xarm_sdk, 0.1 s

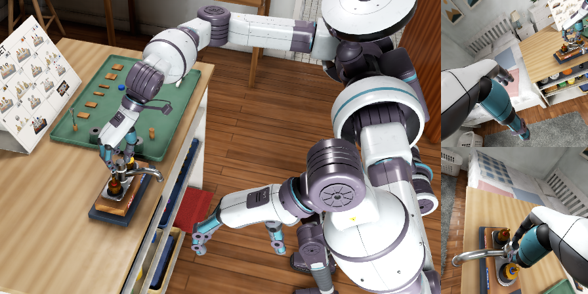R 789 256 976, 0 0 -100, 69 72 0, 11, tips 20 37 153, 24 81 154, 9 56 88. L 452 679 1228, 1 0 -100, -100 0 -1, 119, tips 21 14 152, 30 -130 154, 6 -130 154. Camera 505 1172 1927, 0 -73 -68, -100 -6 6
right.set_servo_cartesian([788.7, 256.4, 975.6, 179.9, 0.0, 136.0])
right.set_gripper_position(80)
right.move_thumb(20.5, 36.5, 153.1)
right.move_index(24.2, 80.5, 154.4)
right.move_middle(8.7, 55.6, 87.6)
left.set_servo_cartesian([451.5, 679.0, 1228.3, -179.7, -0.2, -90.0])
left.set_gripper_position(850)
left.move_thumb(21.4, 13.5, 151.9)
left.move_index(29.9, -129.6, 153.6)
left.move_middle(5.8, -130.1, 154.5)

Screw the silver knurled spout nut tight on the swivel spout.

right.set_servo_cartesian([787.4, 256.9, 976.6, 180.0, 0.0, 136.0])
right.set_gripper_position(103)
right.move_thumb(22.2, 33.4, 153.1)
right.move_index(23.5, 84.6, 154.4)
right.move_middle(8.7, 55.6, 87.7)
left.set_servo_cartesian([450.9, 679.1, 1228.5, -179.7, -0.2, -90.1])
